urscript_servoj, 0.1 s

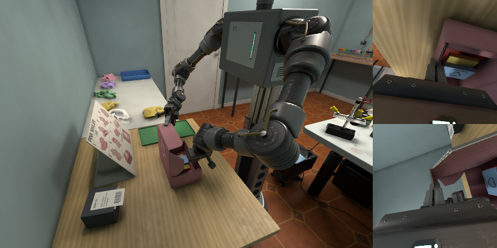R joints 36 35 -87 97 18 9 -42, 493 -11 223, 46 89 -4, -9 0 -100, 2. L joints 50 34 -95 100 -43 -22 49, 385 108 59, 0 -43 -90, 100 0 0, 3. Torso joints 905. Base. Camera 645 684 667, -29 -80 -53, -94 35 0
servoj([0.6360, 0.6051, -1.5268, 1.6851, 0.3137, 0.1496, -0.7296]) # right
rq_move(249) # right
servoj([0.8808, 0.5857, -1.6533, 1.7423, -0.7563, -0.3757, 0.8497]) # left
rq_move(249) # left
set_torso([0.905])
set_base([0.000, 0.000, 0.0000])

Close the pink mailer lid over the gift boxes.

servoj([0.6003, 0.5402, -1.5723, 1.5228, 0.4827, 0.3528, -0.9665]) # right
rq_move(248) # right
servoj([0.8845, 0.5845, -1.6535, 1.7442, -0.7643, -0.3765, 0.8557]) # left
rq_move(247) # left
set_torso([0.904])
set_base([0.000, 0.000, -0.0001])
